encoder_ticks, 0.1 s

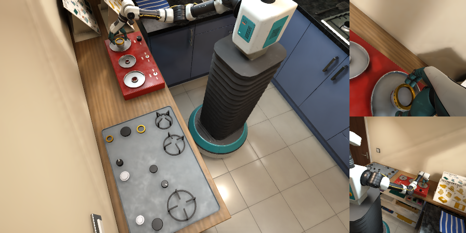R joints 35 45 64 42 -69 -9, 537 -591 1016, 0 0 -100, 98 -17 0, 63, tips 15 8 124, 24 86 125, 6 86 125, -10 41 60, -22 40 55. Torso joints 442. Base. Camera 829 537 1975, -26 -41 -87, -84 54 0
2451,2556,2782,2524,1260,1950,63,15,8,124,24,86,125,6,86,125,-10,41,60,-22,40,55,442,0,0,2048

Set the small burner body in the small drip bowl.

2460,2558,2788,2519,1247,1960,62,15,8,124,24,85,125,6,85,125,-10,41,64,-22,40,57,442,0,0,2048
